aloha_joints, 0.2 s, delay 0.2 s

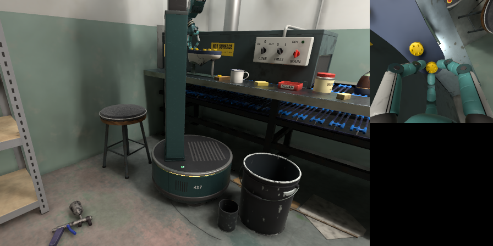R joints -101 49 42 -35 -112 -64, 45 508 883, 0 0 -100, -92 40 0, 27, tips 0 -22 151, 19 11 152, -19 11 152. Torso joints 703. Base. Camera -197 -1219 910, 11 93 -35, 99 -11 3
[-1.756, 0.864, 0.733, -0.614, -1.956, -1.109, 0.18, 0.000, -0.022, 0.151, 0.019, 0.011, 0.152, -0.019, 0.011, 0.152, 0.703, 0.000, 0.000, 0.000]

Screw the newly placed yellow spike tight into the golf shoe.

[-1.774, 0.738, 0.995, -0.699, -1.833, -1.510, 0.18, 0.000, -0.021, 0.151, 0.018, 0.011, 0.152, -0.018, 0.011, 0.151, 0.703, 0.000, 0.000, 0.000]
